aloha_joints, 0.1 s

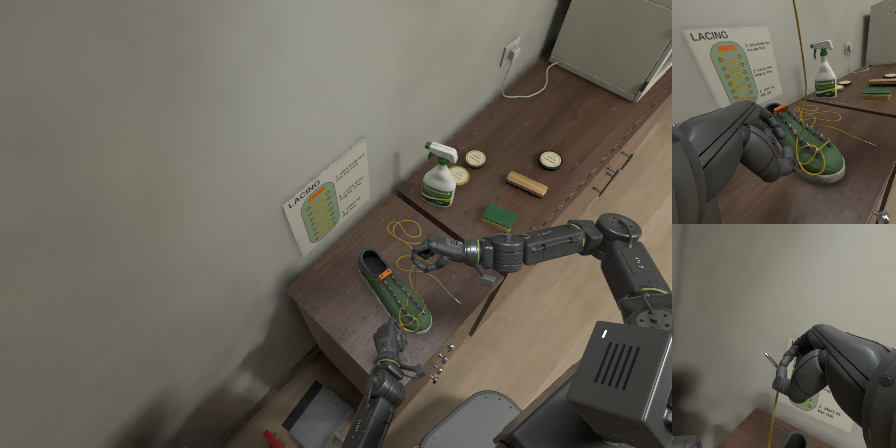R joints 52 47 -57 130 22 -36 79, 489 2 353, 28 75 -60, 77 19 60, 0, tips 15 32 91, 16 43 92, 6 38 54, -9 36 48, -18 34 44. L joints 34 60 -69 125 12 -27 81, 435 80 135, 10 -59 -80, -92 24 -30, 5, tips 15 -27 91, 15 -52 92, 5 -36 62, -8 -34 55, -18 -33 50. Torso joints 780. Base. Camera 193 322 1295, 46 -22 -86, -59 -80 -10
[0.597, 1.039, -1.196, 2.188, 0.218, -0.470, 1.419, 0.06, 0.015, -0.027, 0.091, 0.015, -0.052, 0.092, 0.005, -0.036, 0.062, -0.008, -0.034, 0.055, -0.018, -0.033, 0.050, 0.915, 0.812, -1.002, 2.264, 0.388, -0.634, 1.382, 0.00, 0.015, 0.032, 0.091, 0.016, 0.043, 0.092, 0.006, 0.038, 0.054, -0.009, 0.036, 0.048, -0.018, 0.034, 0.044, 0.780, 0.000, 0.000, 0.000]

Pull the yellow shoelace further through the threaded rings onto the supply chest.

[0.596, 1.039, -1.195, 2.188, 0.217, -0.469, 1.420, 0.06, 0.015, -0.027, 0.091, 0.015, -0.052, 0.092, 0.005, -0.037, 0.062, -0.008, -0.034, 0.055, -0.018, -0.033, 0.049, 0.921, 0.705, -0.909, 2.320, 0.201, -0.699, 1.427, 0.01, 0.016, 0.036, 0.089, 0.016, 0.040, 0.090, 0.006, 0.037, 0.054, -0.009, 0.036, 0.049, -0.018, 0.034, 0.044, 0.779, 0.000, 0.000, 0.000]
